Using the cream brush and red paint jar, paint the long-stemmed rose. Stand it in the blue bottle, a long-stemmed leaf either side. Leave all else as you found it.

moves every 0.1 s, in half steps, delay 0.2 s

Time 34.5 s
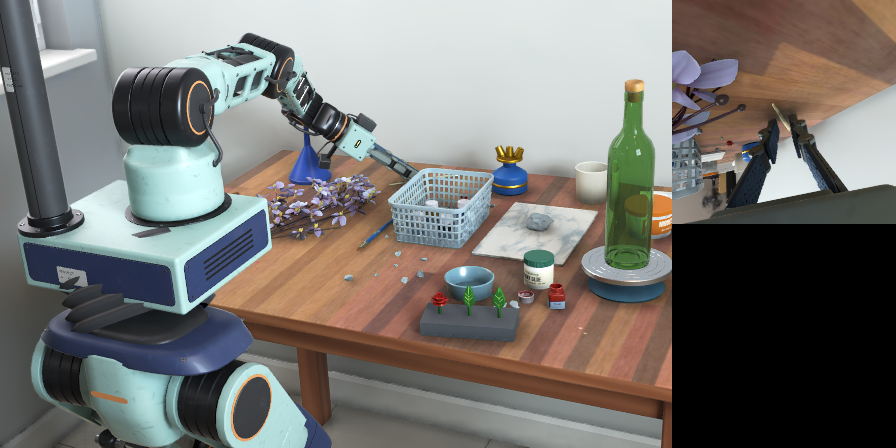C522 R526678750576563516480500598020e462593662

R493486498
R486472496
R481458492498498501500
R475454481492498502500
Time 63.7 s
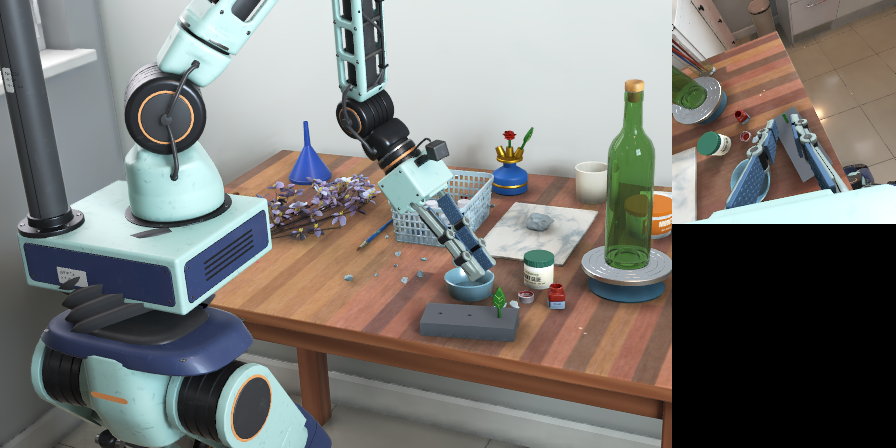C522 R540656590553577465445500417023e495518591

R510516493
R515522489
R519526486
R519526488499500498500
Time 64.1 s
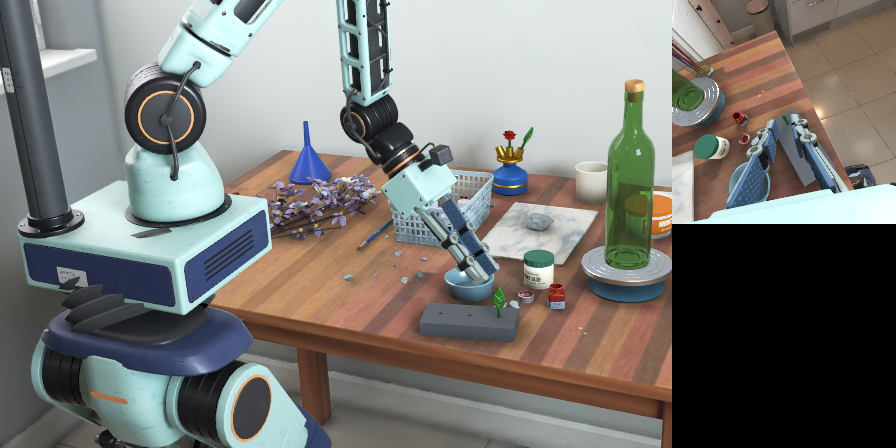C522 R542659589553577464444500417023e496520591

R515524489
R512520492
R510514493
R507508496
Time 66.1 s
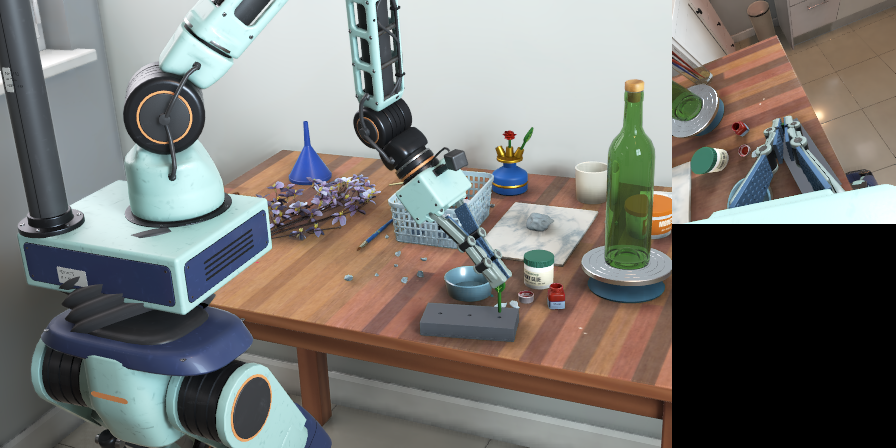C522 R547658585554576464444500417004e498521588

hold
R500500500
hold
R501500502
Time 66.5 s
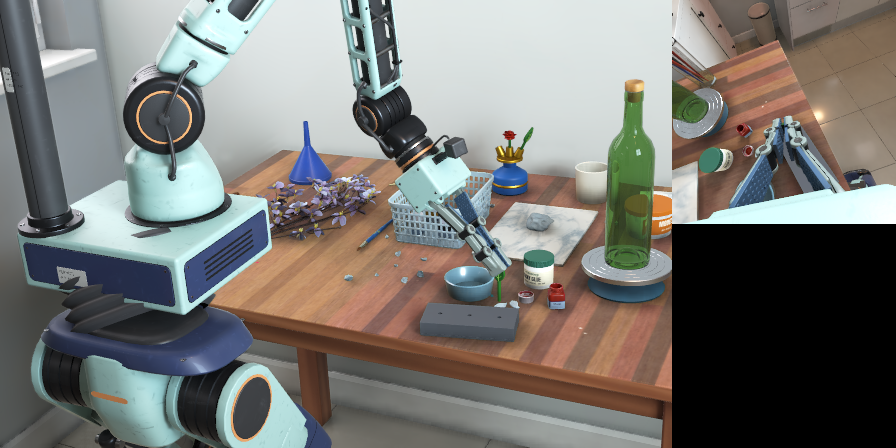C522 R547654586554576464444500417004e494517588

R502498512500496500500
R505494528498492501500
R508486552496486501500
R512480576496478499500
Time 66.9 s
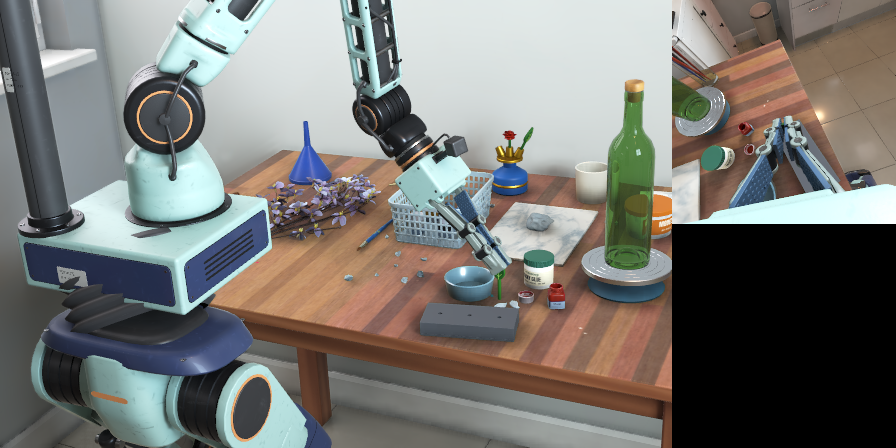C522 R547654587554576465446500416004e494517588

R513474594494474500500e486494528
R513472607493470498500e486496530
R514470611493470498500e487498531
R515470615493468498500e487500531
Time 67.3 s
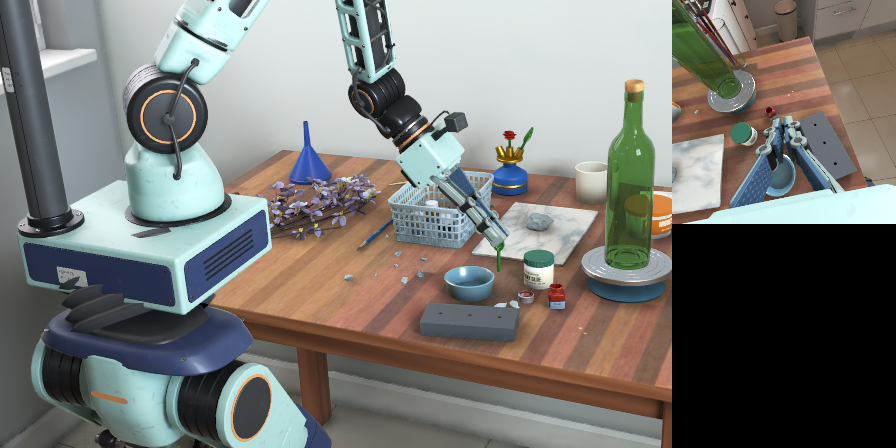C522 R549649605559575471461496408004e491516593

R517472612492470496500e491502530
R516472610494470495500e493506532
R515472613494470495500e495506529
R514474615494468495500e496510528
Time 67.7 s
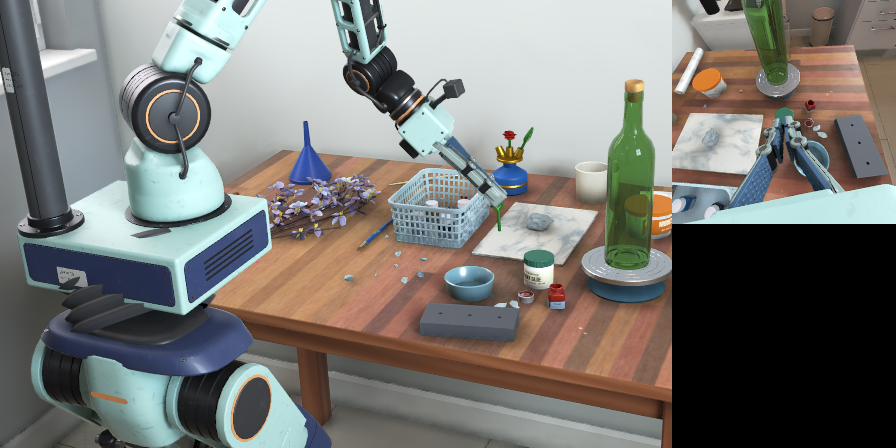C522 R553643630567572482483491402004e489516601

R513480613495468497500e501514529
R511486614496468499500e505516528
R510490617494466500500e507520529
R508494617493464498500e508524531
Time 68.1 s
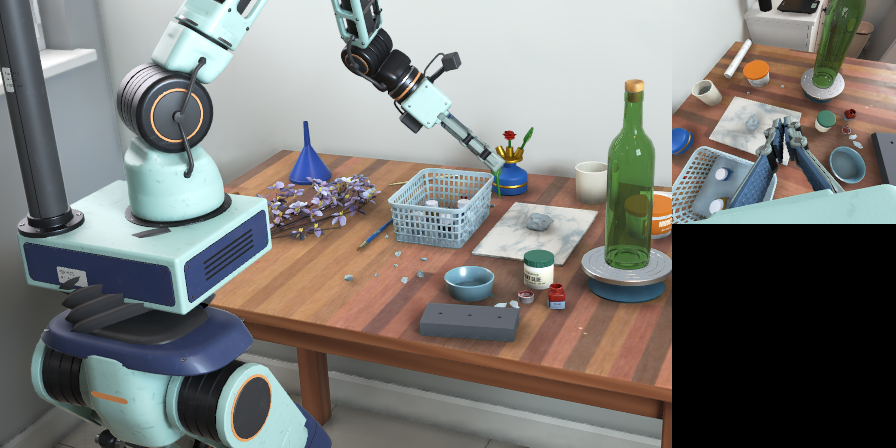C522 R555638655571570495506487401004e488518607

R509494615493466498500e508528533
R508496617491464499500e511532534
R506500618491464499500e511534534
R507500615492464496500e510538537
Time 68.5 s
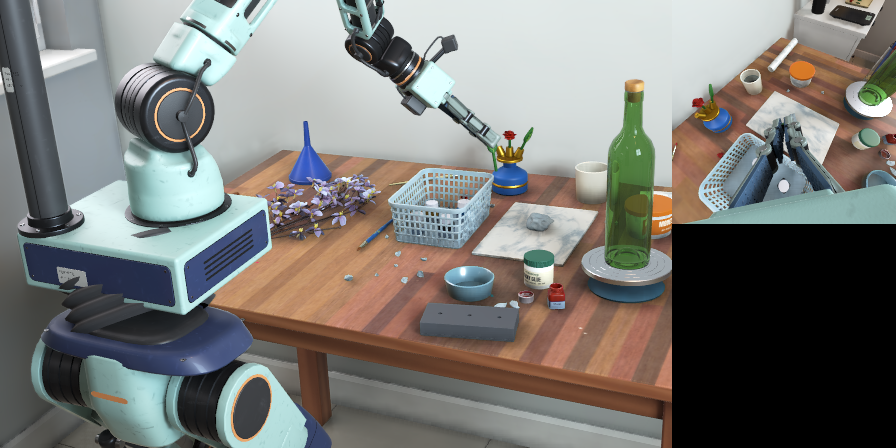C522 R557636681571570508531480407004e490524615

R507502615492464494500e510542539
R509504615491464492500e511548541
R510506617491464492500
R509510615493464492500
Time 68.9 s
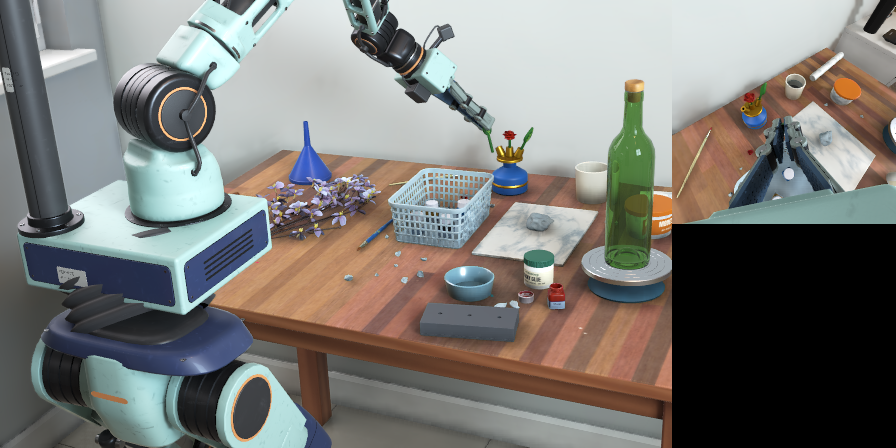C522 R559637707569569522553472420004e492533623

R511516599494468489500
R513520582494472489500
R513522553498480492500
R510522526499490496500
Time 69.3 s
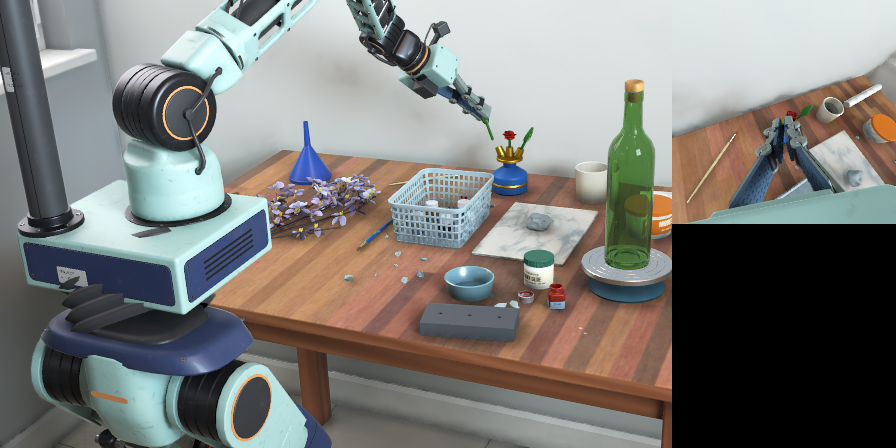C522 R561640730566567534569464437004e494545633

R507514508
hold
hold
hold
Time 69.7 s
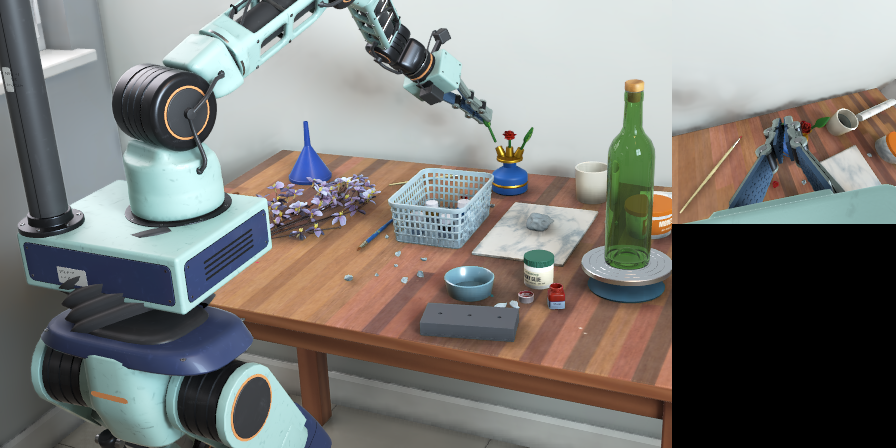C522 R562643736565566538572461443004e494552637

hold
R502504499
R504506499
R506508498499500503500
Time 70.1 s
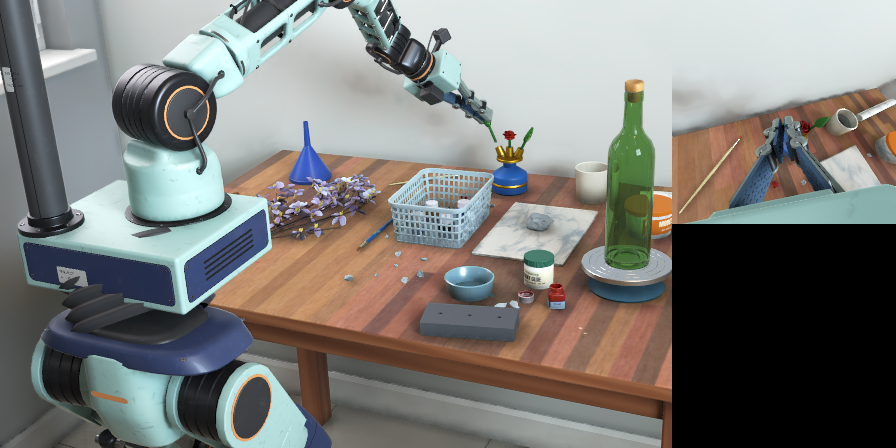C522 R562643736565566538572461443004e494552637

R506508498
R503508497
R501510497
R503510497
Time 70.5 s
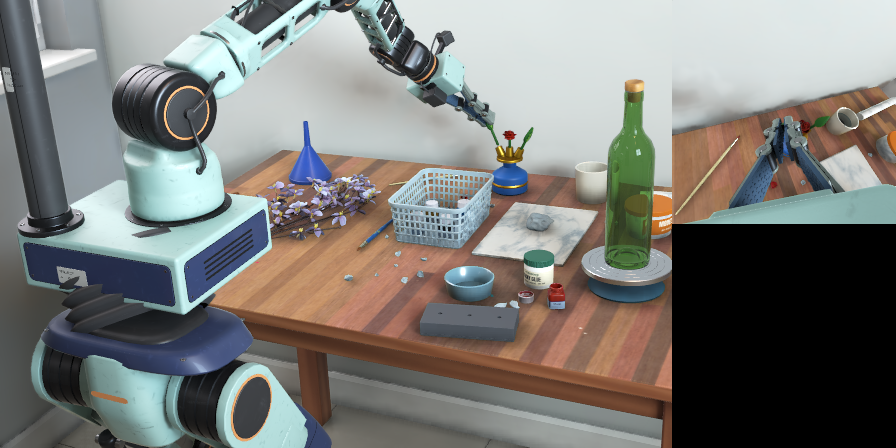C522 R564645735565567537573462443004e495554637

R504510499
R504510499
R504510499
R503510497
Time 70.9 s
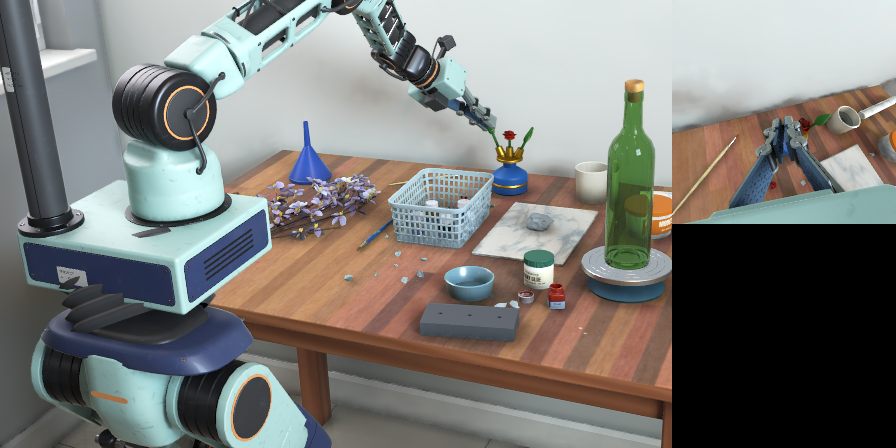C522 R564647735565567537573462443004e495555637

R503508497
R502506499
R502504499500500500510
R500500500500500500507
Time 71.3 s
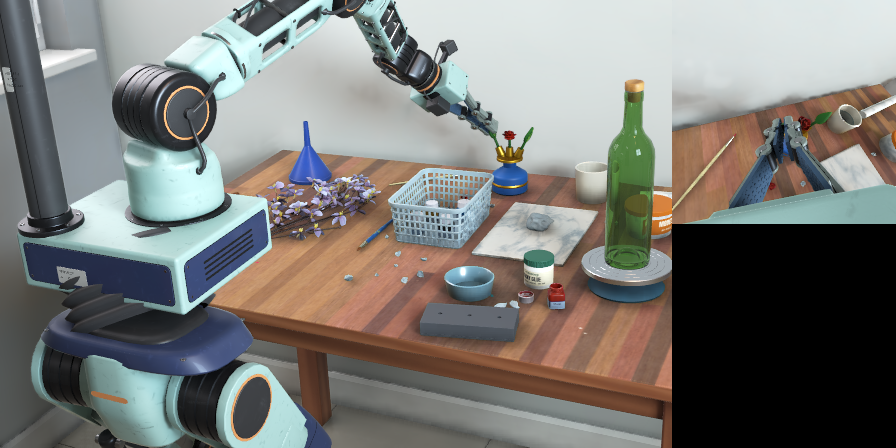C522 R565649734565567537573462443004e496556637

hold
hold
hold
hold
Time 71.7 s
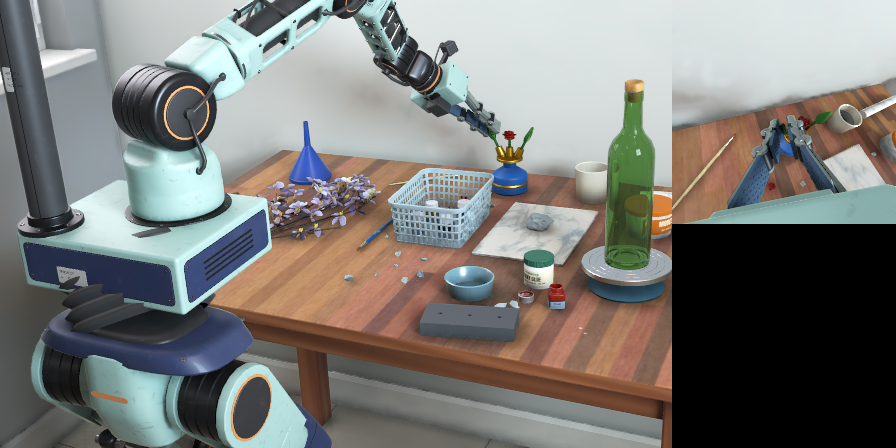C522 R565649734565567537573462443013e496556637

R494492495
R487482492500500500518
R474464485
R467452481500500500540
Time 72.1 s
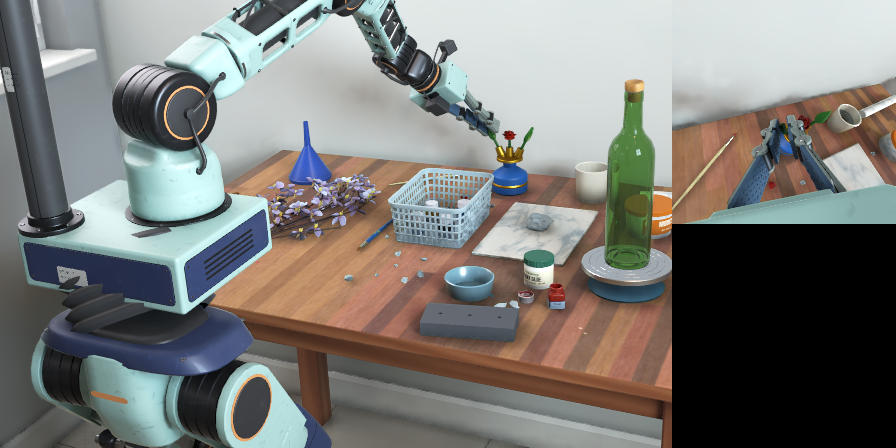C522 R564648734565567537573462443013e496555637

R462444479500500500540
R464448480498500501540
R474460485498502501540
R484476490500502500540e498480486
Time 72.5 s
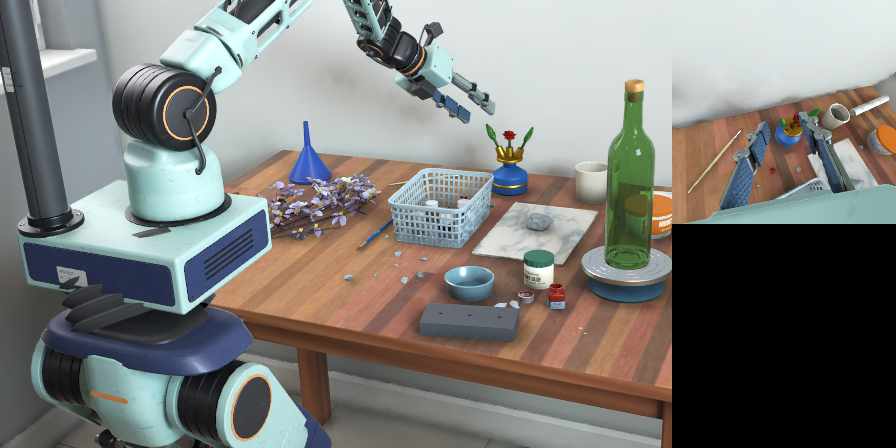C522 R557637730565566538573462443058e493544633

R492490494500500500540e503492491
R497498499500500500540e501498496
R501500502500500500530e498500501
hold
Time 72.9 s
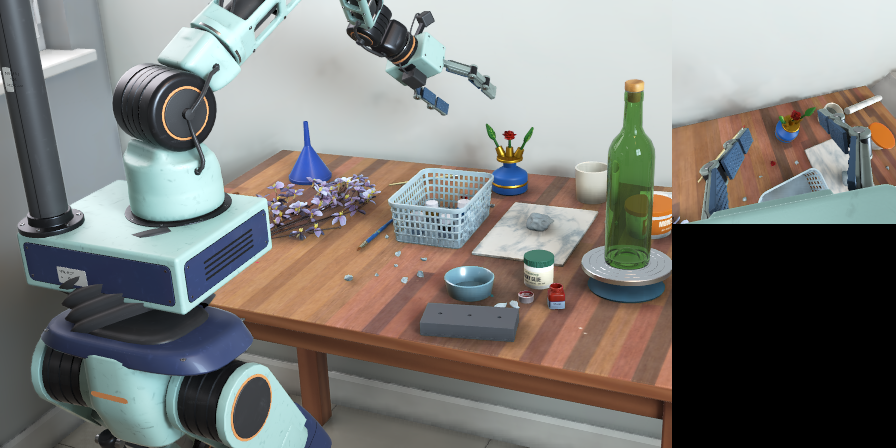C522 R554633727565566537572461443115e491538630

hold
hold
R500500500
hold
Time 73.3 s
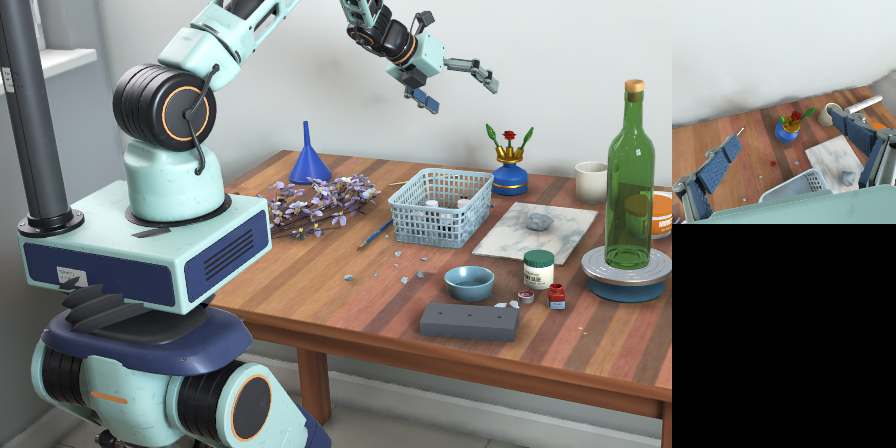C522 R554633728565566537572461443138e491538630

hold
hold
hold
hold
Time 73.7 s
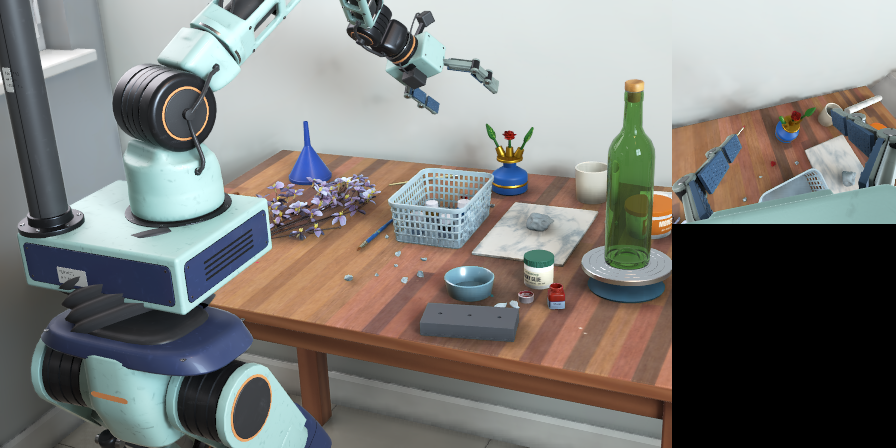C522 R554633728565566537572461443138e491538630

hold
hold
hold
hold
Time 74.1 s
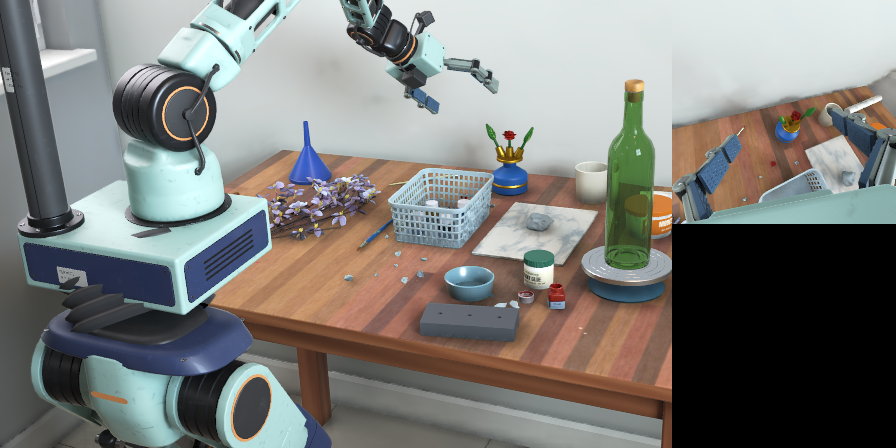C522 R554633728565566537572461443138e491538630

hold
hold
hold
hold
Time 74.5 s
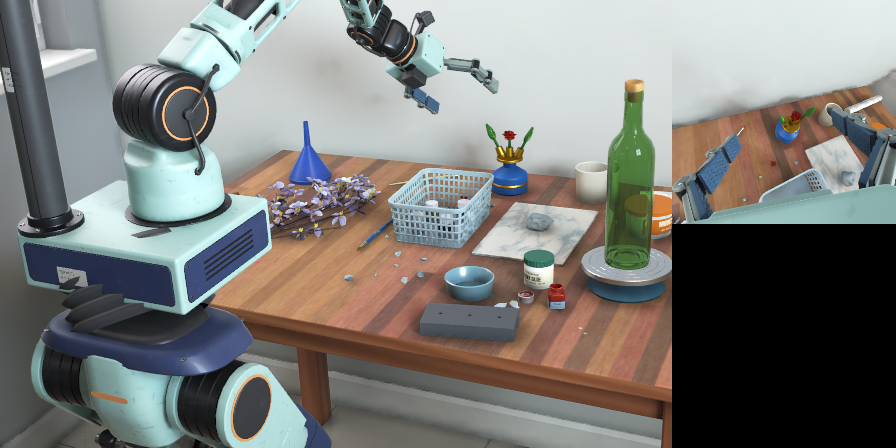C522 R554633728565566537572461443138e491538630

done
